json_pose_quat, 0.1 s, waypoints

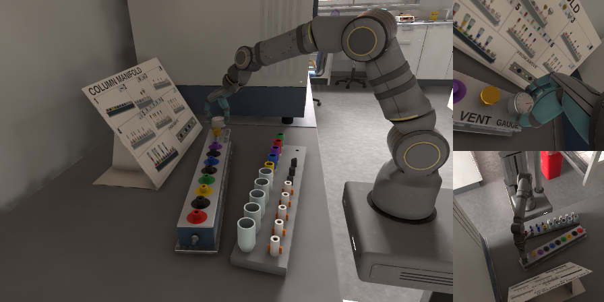R 560 -188 99, 0 1 -100, 96 -28 0, 36, tips 12 9 104, 20 58 105, 5 57 106. Base. Camera 333 674 431, 20 -87 -44, -98 -21 -4
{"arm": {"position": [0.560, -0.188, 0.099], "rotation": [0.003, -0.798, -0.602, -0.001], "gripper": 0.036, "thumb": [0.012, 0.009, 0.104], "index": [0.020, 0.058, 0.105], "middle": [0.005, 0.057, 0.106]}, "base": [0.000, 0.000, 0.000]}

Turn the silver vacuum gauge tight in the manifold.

{"arm": {"position": [0.558, -0.190, 0.099], "rotation": [-0.001, -0.891, -0.454, 0.001], "gripper": 0.022, "thumb": [0.014, 0.028, 0.101], "index": [0.018, 0.047, 0.102], "middle": [0.005, 0.047, 0.102]}}
